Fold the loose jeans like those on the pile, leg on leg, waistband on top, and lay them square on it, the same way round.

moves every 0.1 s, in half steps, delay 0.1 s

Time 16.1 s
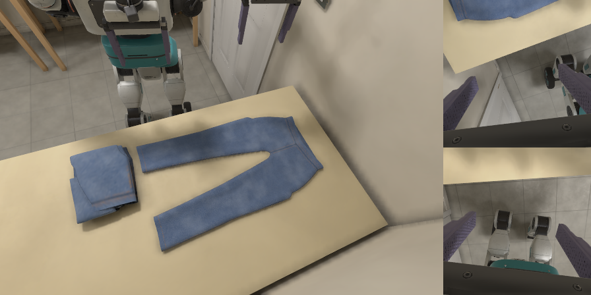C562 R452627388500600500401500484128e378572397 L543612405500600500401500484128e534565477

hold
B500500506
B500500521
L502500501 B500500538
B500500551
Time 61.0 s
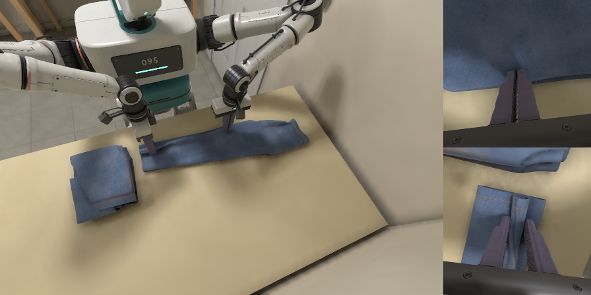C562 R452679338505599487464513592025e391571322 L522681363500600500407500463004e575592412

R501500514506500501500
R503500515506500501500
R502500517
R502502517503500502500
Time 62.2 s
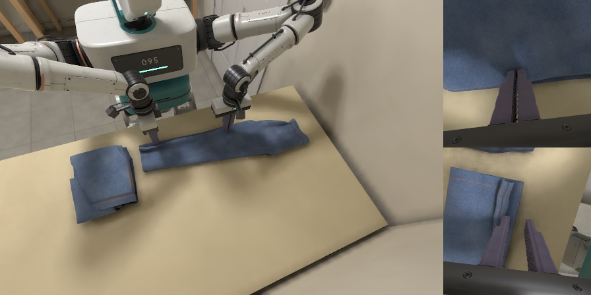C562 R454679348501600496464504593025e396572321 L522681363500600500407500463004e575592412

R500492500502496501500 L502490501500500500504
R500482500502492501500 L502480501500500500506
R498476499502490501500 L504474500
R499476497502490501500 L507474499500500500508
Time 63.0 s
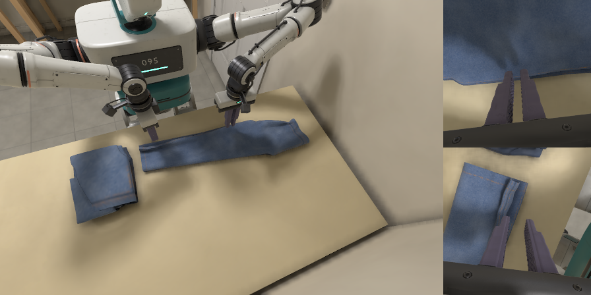C562 R454671347501600499452501588025e390572321 L525671363499600499407499463012e575591418

R498482495502488501500 L521482500
R497484494502486501500 L525484500500500500503
R496488491500480500500 L535484503e511522529
R497490489500474500505 L546484503500500500503
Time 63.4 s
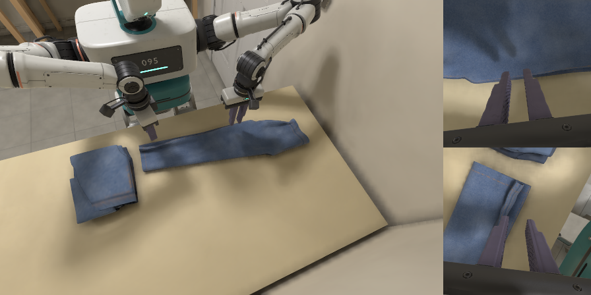C562 R453668345501600500442500582028e387574320 L531667363498600499407498464021e577594424

R498490487499468497500 L560486504
R494492483499466497500 L570486505500500500503
R493492480499464497500 L579486506
R494492478499464497504 L585488504500500500504
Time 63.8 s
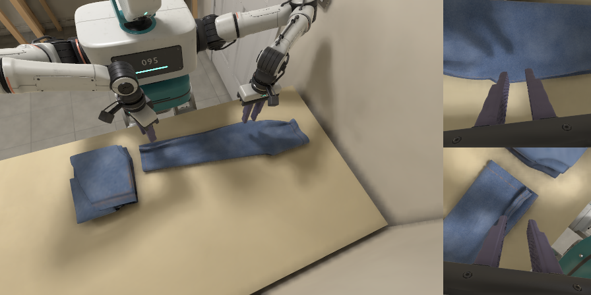C562 R452666342503600500423502564033e382577318 L546664364497600499407497463027e579601433

R492494477499464497500e475514495 L587490505
R490494476499464497500 L587490508500500500503
R492494477497466496500 L586492507
R493496480499466497505 L578494505501500498503
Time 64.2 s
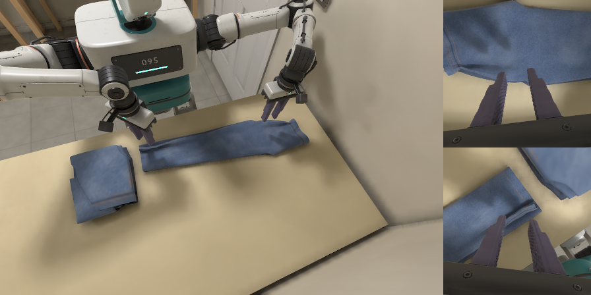C562 R450664336505600500409505541037e376581317 L565662366496600499407496464034e579608440

R494500483498464499500 L569496504499500497500
R495500484498466499500 L560498504498500499503
R495500488499468497500 L554500503
R495500488499468497504 L547500501501500498503
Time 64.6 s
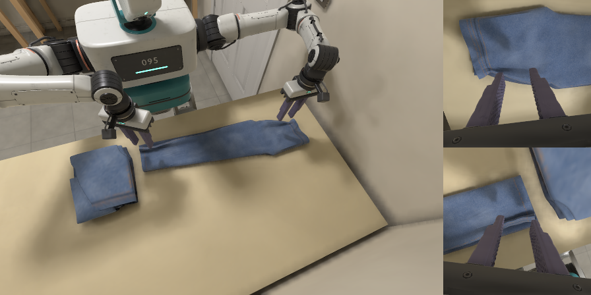C562 R449664333507600501402506516042e372586315 L578662367496600498407495464040e579610441

R497502489499468497500e488510498 L543502501
R499504490499468497500 L542504503500500500503e502508497
R498504492499470497500 L537504503
R498502492499472497503 L534504501
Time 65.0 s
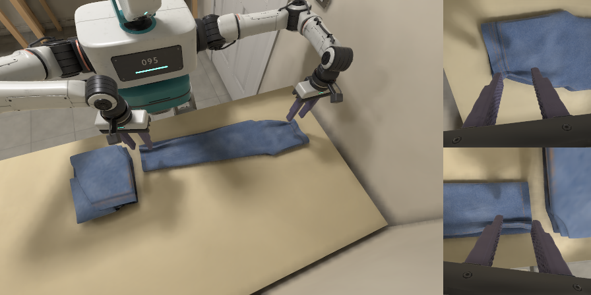C562 R448665331509600503401509492046e369589315 L587662367495600498407495464046e579611441

R497504494498474499500 L531504499
R497506494498474499500 L527506501500500500504
R498504495499476497500 L526508503
R498504495499478497500 L522506501
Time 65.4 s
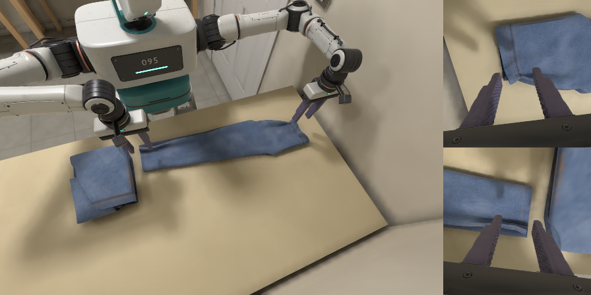C562 R448666329510599504404510473049e368592314 L594663367495600498407495464050e580610440

L512504500
R500502500500496500500
L500500500
hold
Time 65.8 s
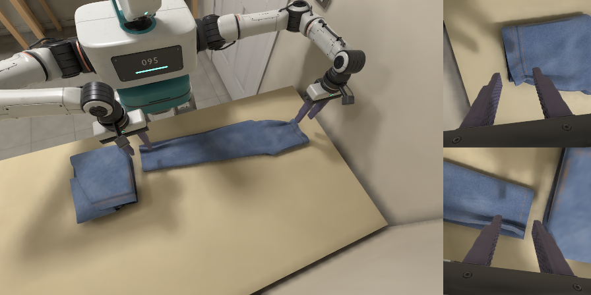C562 R448666329510599504406511467049e367593313 L595664367495600498407495464050e580610440

hold
R501506498
R502512497
R500518496501500498500
R500524496501502498496
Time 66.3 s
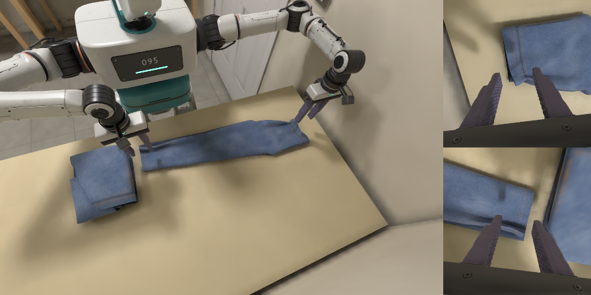C562 R448668328510599504406511467049e367594313 L595664367495600498407495464050e580610440

R500528496501502498500e497508498
R503528495501500498494
R502528497500500496500
R499532497
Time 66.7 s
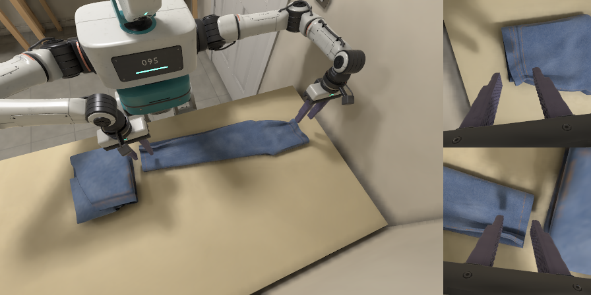C562 R448675328512599505406513468043e367597312 L595664367495600498407495464050e580610440

R498532499
R500530500
R500526500
R500524500
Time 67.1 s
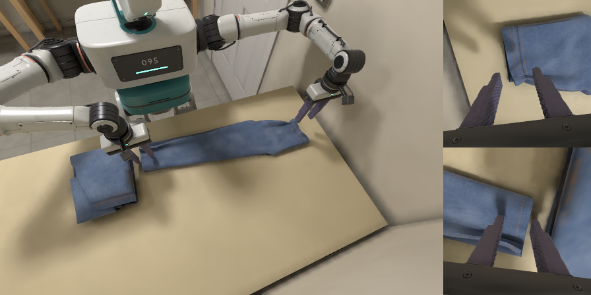C562 R448681327513599505406514468043e367600311 L595664367495600498407495464050e580610440

R500520500
R500514500
R500508500
hold
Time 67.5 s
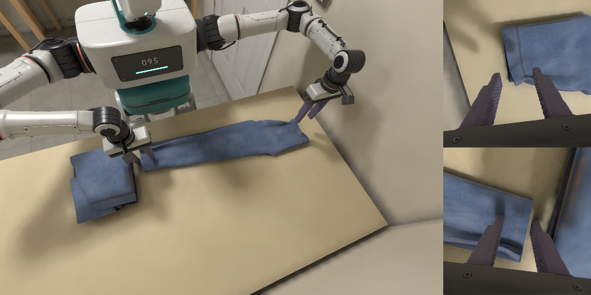C562 R448684327513599504406514468043e367601310 L595664367495600498407495464050e580610440

hold
hold
R500504500501500498494
hold
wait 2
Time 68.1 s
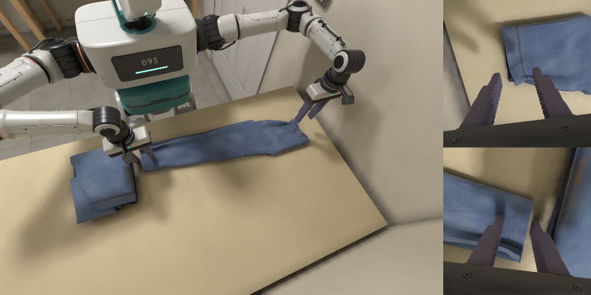C562 R448684327513599505406514468042e367602310 L595664367495600498407495464050e580610440

hold
hold
R500502500502500501495
R502502501
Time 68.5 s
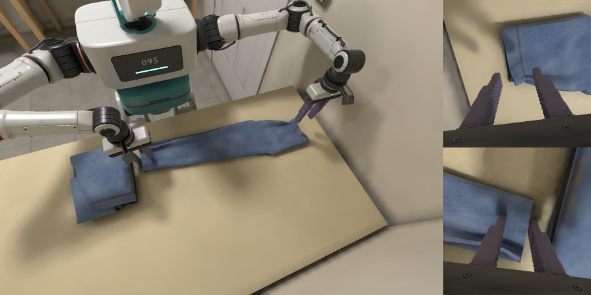C562 R448684327513599505406514468032e367602310 L595664367495600498407495464050e580610440

R504502500500500500495
R506502501
R506502501500500500494
R506502501
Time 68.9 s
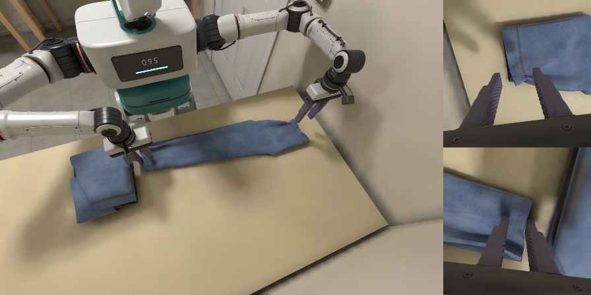C562 R449684328513599505406514468022e368602310 L595664367495600498407495464050e580610440

R505502503500500500494
R505504503
R505504503500500500494
R505504503
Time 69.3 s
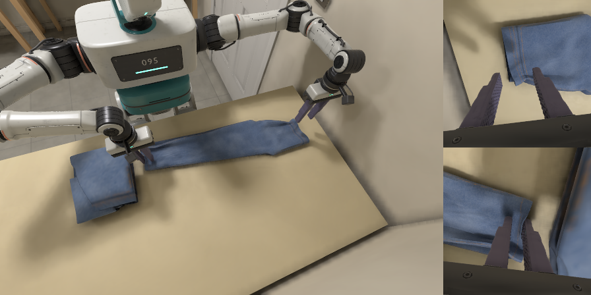C562 R450684328513599505406514468013e370601310 L595664367495600498407495464050e580610440

R505504503500500500495e507494499
R505504503
R503506502
hold
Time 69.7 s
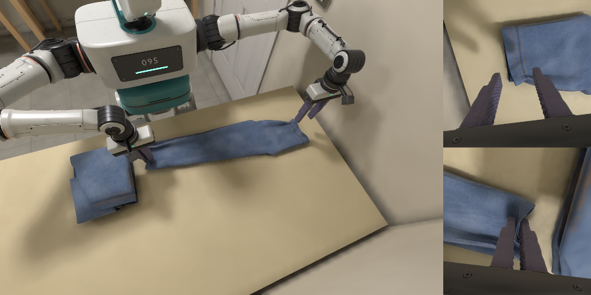C562 R451684328513599504406514468009e371600310 L595664367495600498407495464050e580610440

R502506501
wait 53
R502498501
R503488502
R503482502501500503500
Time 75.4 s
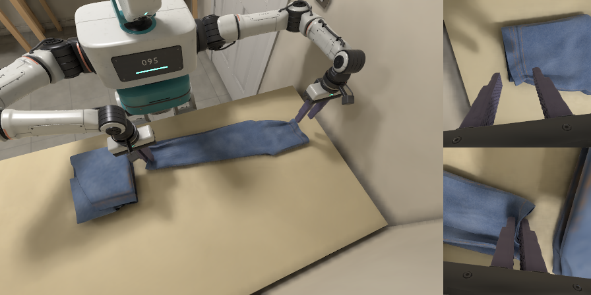C562 R451684328513599505406514468007e371600310 L595664367495600498407495464050e580610440

R505476503499500502495
R510472503499500502500
R510472503
R514472503499500502500
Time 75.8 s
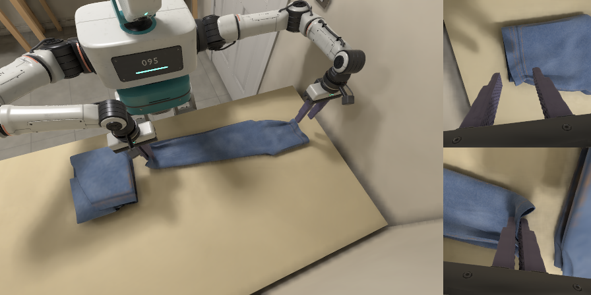C562 R453678329511599504406512468006e373597310 L595664367495600498407495464050e580610440

R516474504499500502500
R517476507
R515480506
R510488503
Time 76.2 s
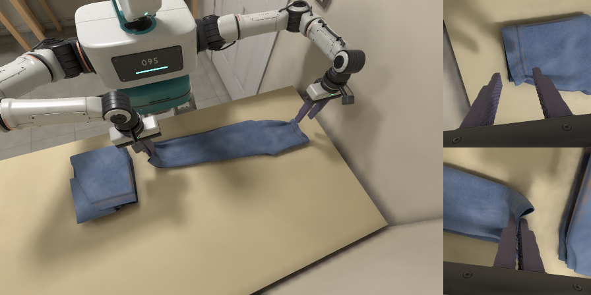C562 R456672330510599504406511468005e377594310 L595664367495600498407495464050e580610440

R503496502500500500500
R500500500
hold
R500500500
R506490501
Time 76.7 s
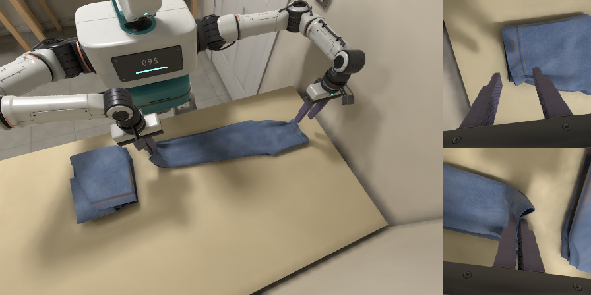C562 R457671330510599504406511468005e378593310 L595664367495600498407495464050e580610440

R510480503e512480507
R513476505499500502500e518478505
R515476506
R518474505
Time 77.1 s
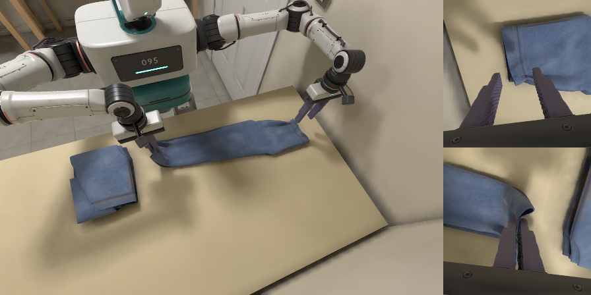C562 R459667331509600503406510468005e381590311 L595664367495600498407495464050e580610440

R518474505
R521474507
R524474507
R525476509501500503500
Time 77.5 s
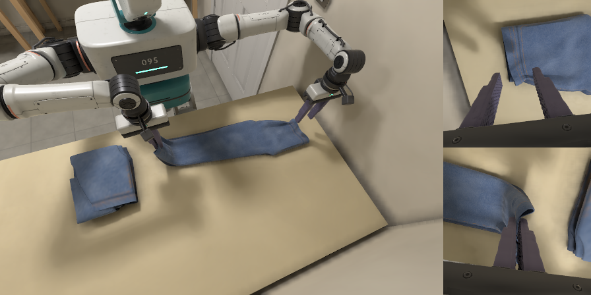C562 R463661333509600503406510468005e385587312 L595664367495600498407495464050e580610440

R529476509
R533478511
R537478512498500499500
R541478514e543480513
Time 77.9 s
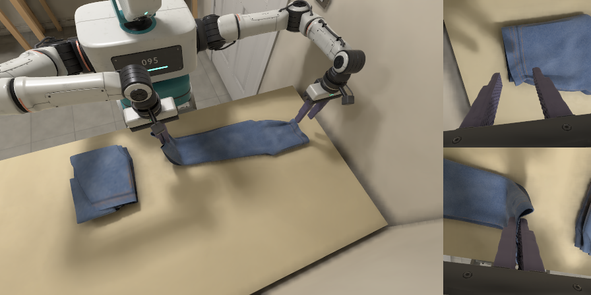C562 R470656335508600503406508468005e394584313 L595664367495600498407495464050e580610440

R544478516500500500500
R548482516
R550484517500500500500
R550490517
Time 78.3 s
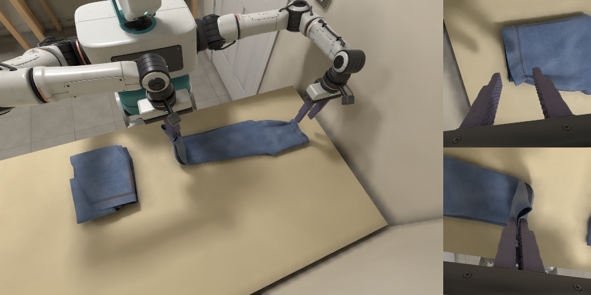C562 R480652338507600503406508468005e405581316 L595664367495600498407495464050e580610440

R550496517
R548506516500500496500
R547514515501500494500
R546522517503500495500e536508509
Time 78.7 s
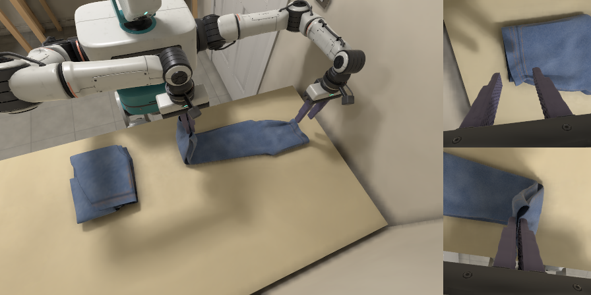C562 R491652342508600503406509468005e414582318 L595664367495600498407495464050e580610440

R544528516503500495500
R544530516501500494500
R543530513501500494500
R539530513501500494500
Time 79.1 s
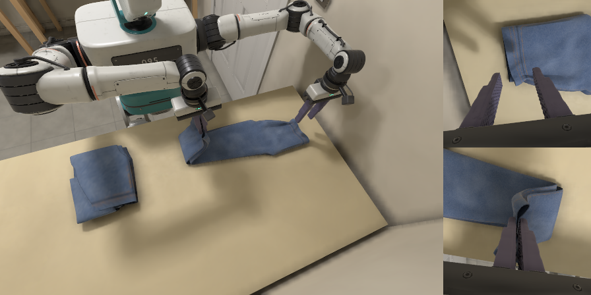C562 R501658345511599505406512468005e422585320 L595664367495600498407495464050e580610440

R537528512501500494500
R537528512501500494500
R534530512503500495500
R533530511503500495500
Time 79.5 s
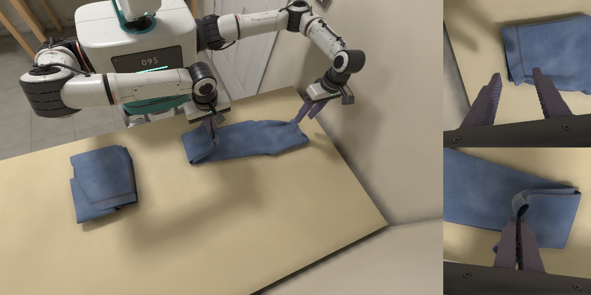C562 R509665348515599506407516468005e429590321 L595664367495600498407495464050e580610440

R530528508501500494500
R527526508501500494500
R525524509503500495500
R523522508503500495500
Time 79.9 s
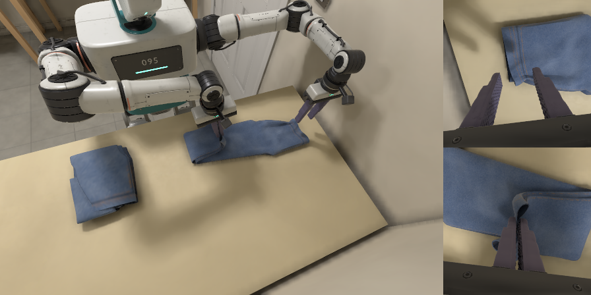C562 R515671350519598507407520468005e433594321 L595664367495600498407495464050e580610440

R520520505500500496500
R519518506500500496500
R519516506502500497500
R516516504502500497500
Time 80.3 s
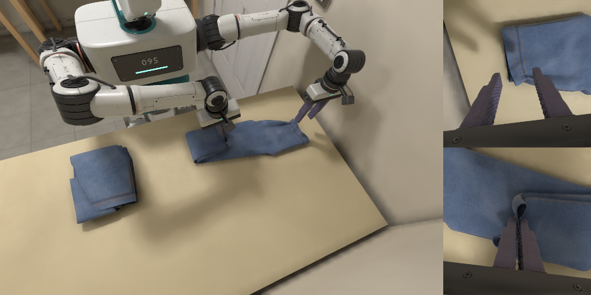C562 R520675351521597508408523468005e436597322 L595664367495600498407495464050e580610440

R513514505500500496500
R513512505500500496500
R511512504502500497500e507502504
hold
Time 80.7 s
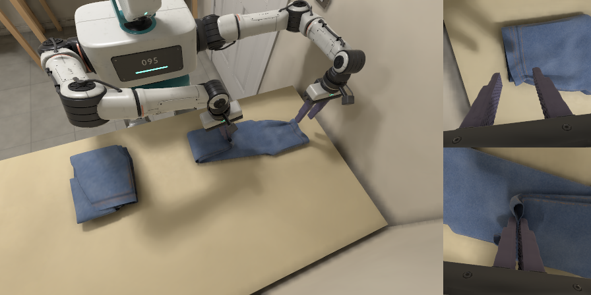C562 R523678353524597509409525469005e437598323 L595664367495600498407495464050e580610440

hold
hold
R502498501501500498510
R502498501501500498511
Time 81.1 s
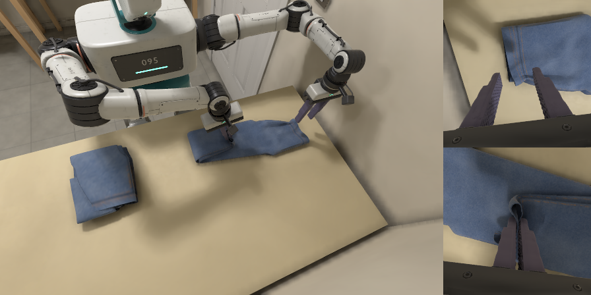C562 R523679353524597510409526469005e437598323 L595664367495600498407495464050e580610440

R503498499
R503498499500500500514
R502498501501500498500
R502498501
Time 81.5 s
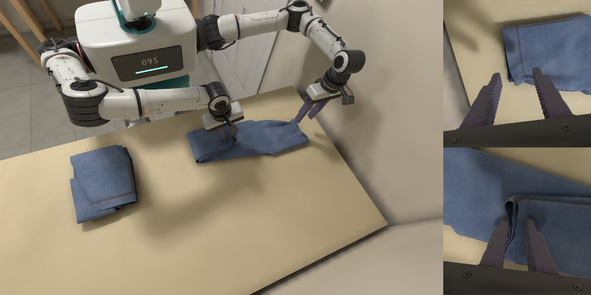C562 R524678353525596510409527469024e437598322 L595664367495600498407495464050e580610440

R505498503501500494500
R510498506503500490500
R517500507503500490500
R522500510505500491500
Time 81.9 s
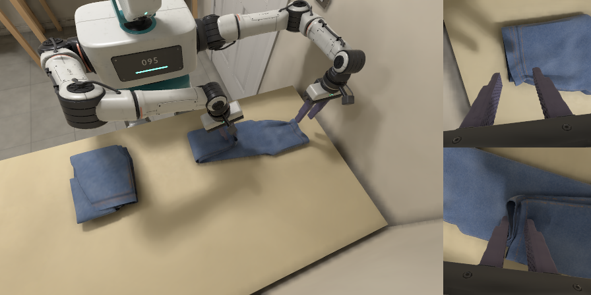C562 R526678354531594512411533470024e436599321 L595664367495600498407495464050e580610440

R527500513506500490500
R527500513504500489500
R527500513503500490500
R525498512503500490500
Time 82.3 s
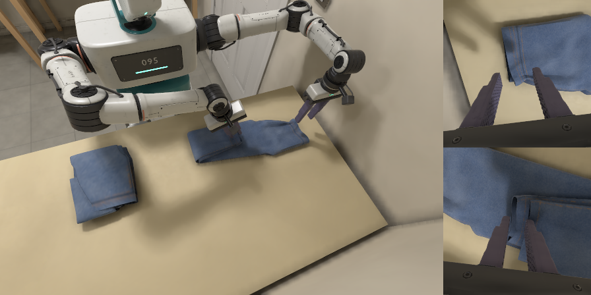C562 R532678357537591515413540471024e437601321 L595664367495600498407495464050e580610440

R521498507504500489500
R515498506504500489500
R508494502502500492500
R506486501503500495500
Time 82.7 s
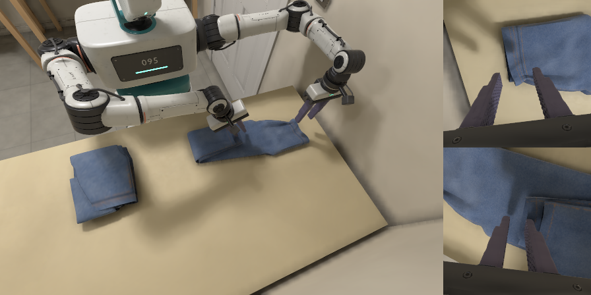C562 R535677358544588517417547472024e437603320 L595664367495600498407495464050e580610440

R506478501503500495500
R503472502
R502468501500500496500
R500470500
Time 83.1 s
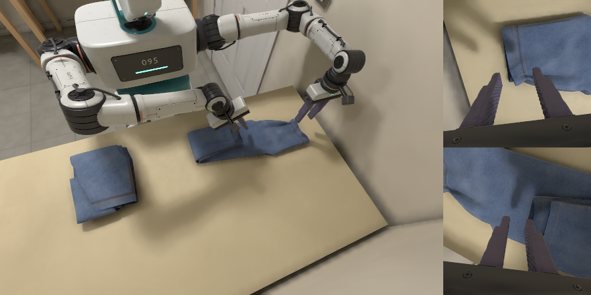C562 R536672358546587518418550472024e436602320 L595664367495600498407495464050e580610440

R500482500501500498500
hold
hold
hold
R489494496500500500503 L500502500
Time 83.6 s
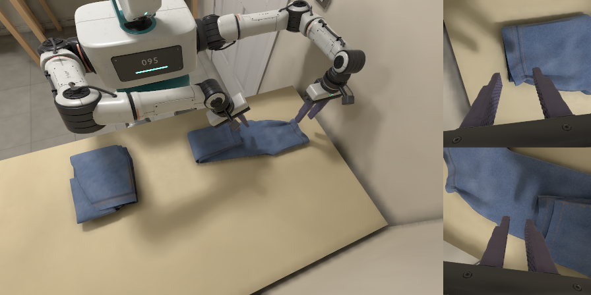C562 R536669358548586519419551473024e434600320 L595664367495600498407495464050e580610440

R476486489501500498506 L500504500
R469480485 L500506500
R467480486500500500510 L501508498
R463478484500500500500 L503510499499500502500
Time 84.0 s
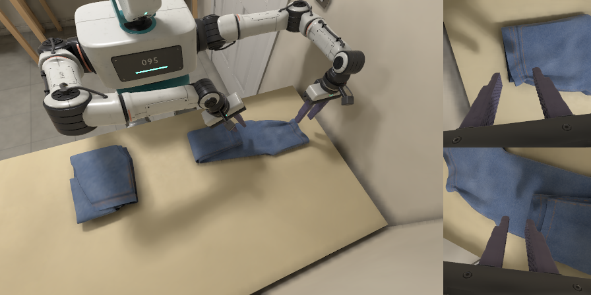C562 R531666356549585519419552473035e428598316 L595665367495600498407495464050e580610440

R458476481501500498504 L502510501
R454478479 L500510500
R453480481500500500505e451486486 L500512500500502500500
R450486479e448488487 L501514498
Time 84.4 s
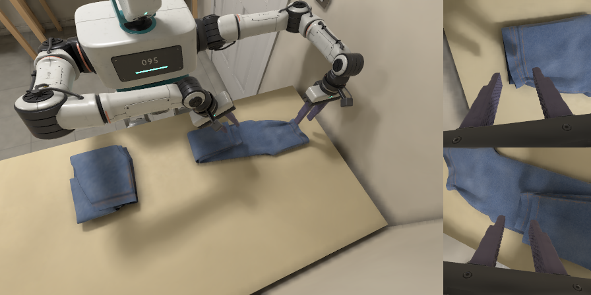C562 R522661352550585519420553473044e417595313 L596667367494600498407494464050e580611440

R449490476502500501506e443496484 L501514498
R446494474503500499500 L501514498499500502500
R443498475501500498505 L500516500
R443498475 L502518501499502502500
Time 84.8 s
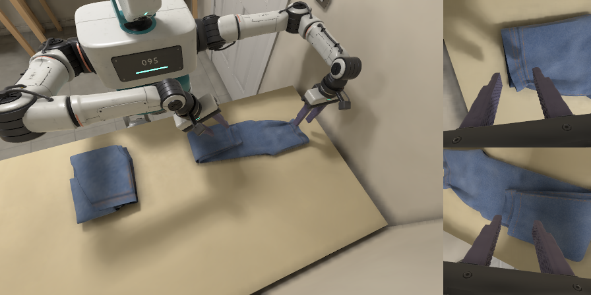C562 R510659346550584520420554474055e403595309 L596670367494600498407493465050e580612440

R443498475500500500506 L500518500
R441498474 L500518500
R440500473500498500505 L500518500
R442500472e432512498 L500518500
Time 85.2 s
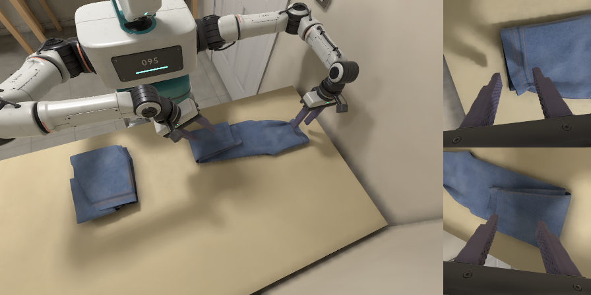C562 R497658341551584519421555474066e388598307 L596674367493600497406493466050e580613441

R444498473503500499505e434510504 L500518500
R445498476 L502518501
R445500476500500500505 L500518500
R449500476500500500500 L500516500
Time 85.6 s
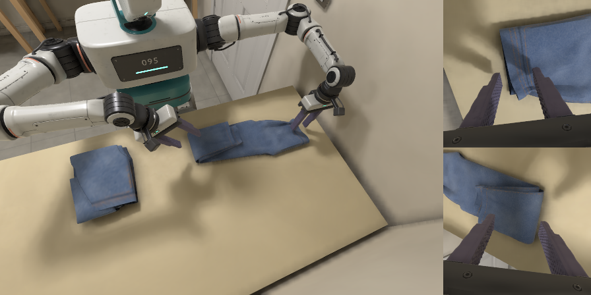C562 R485658335552583520421556474076e374601309 L596679367493600497406493466050e580614441

R451500477501500498504 L500516500
R454500479 L500516500
R456500480500500500503 L500516500500502500500
R461500480 L500514500
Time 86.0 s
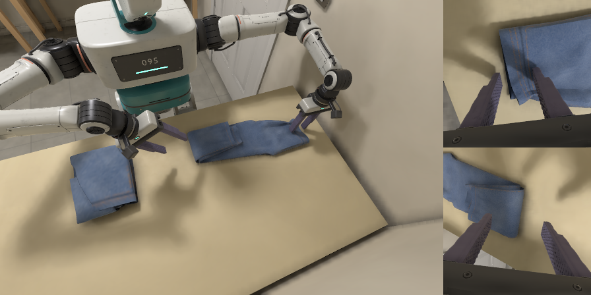C562 R474658330553582521422557474083e362605311 L596682367493600497406493466050e580614441

R464500482500500500503 L500512500
R469500485e469504515 L500510500
R475500488 L500508500
R486500492
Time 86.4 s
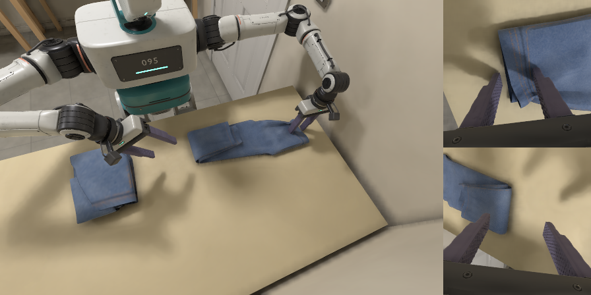C562 R467658327553582521422557474085e356607314 L596684367493600497406493466049e580614441

hold
L502506501
R500500500
L500506500500498500495
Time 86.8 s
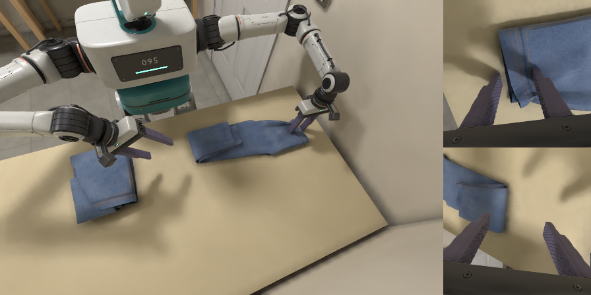C562 R465658326553582521422557474085e354607315 L596684367493600497406492467050e580614441

hold
hold
hold
L502506501501500498494
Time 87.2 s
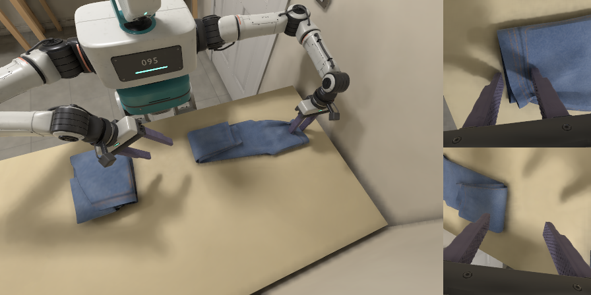C562 R465658326553582521422557474085e354607315 L596684367492600497406492466045e580615441

hold
L500506500501500498494
L498506499
L498506499500500500493
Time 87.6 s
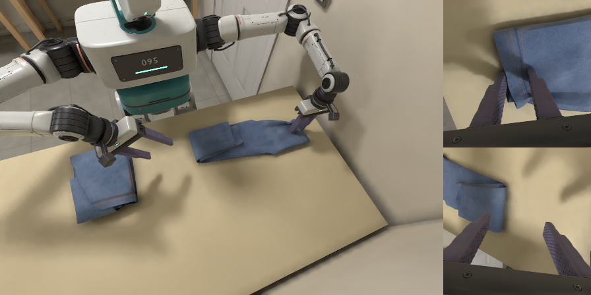C562 R465658326553582521422557474085e354607315 L595684367493600497406492466034e580614441

L496506500
L496508500501500498493
L496508500
L496508500502500501493
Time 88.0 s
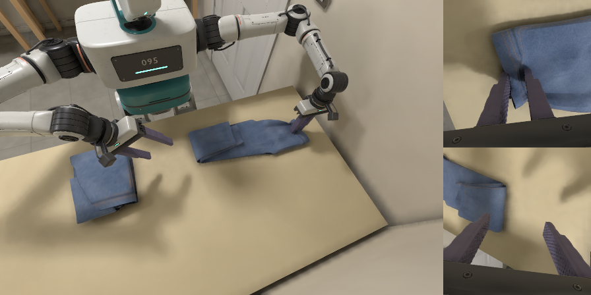C562 R465658326553582521422557474085e354607315 L595684366493600497406493466023e580614441

L494508499
L496510500500500500493
L496508500
L496510500502500501494
